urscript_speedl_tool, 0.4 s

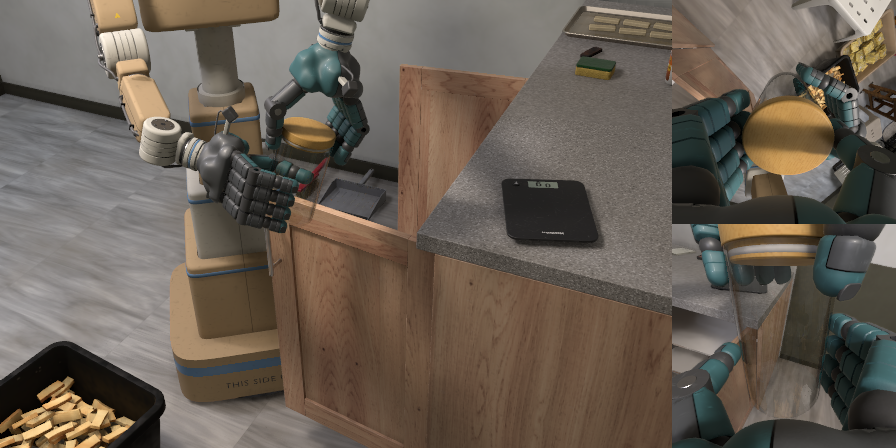R -113 739 1202, 92 28 -26, -23 -14 -96, 109, tips 0 -71 180, 43 65 183, 14 65 183, -14 65 183, -43 65 183. L -74 641 1214, -29 95 -7, -88 -30 -36, 91, tips 0 65 180, 43 -52 183, 14 -52 183, -14 -52 183, -43 -52 183. Camera 1243, -2 56 83, 100 4 0

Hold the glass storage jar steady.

speedl(in_tool([0.000, 0.001, 0.024, 0.00, 0.00, 0.00]), a=5) # right
rq_move(134) # right
set_thumb([0.000, 0.031, 0.000]) # right
set_index([0.000, -0.034, 0.000]) # right
set_middle([0.000, -0.034, 0.000]) # right
set_ring([0.000, -0.034, 0.000]) # right
set_little([0.000, -0.034, 0.000]) # right
speedl(in_tool([-0.001, 0.000, -0.001, 0.00, 0.00, 0.00]), a=5) # left
rq_move(131) # left
set_thumb([0.000, 0.000, 0.000]) # left
set_index([0.000, 0.000, 0.000]) # left
set_middle([0.000, 0.000, 0.000]) # left
set_ring([0.000, 0.000, 0.000]) # left
set_little([0.000, 0.000, 0.000]) # left
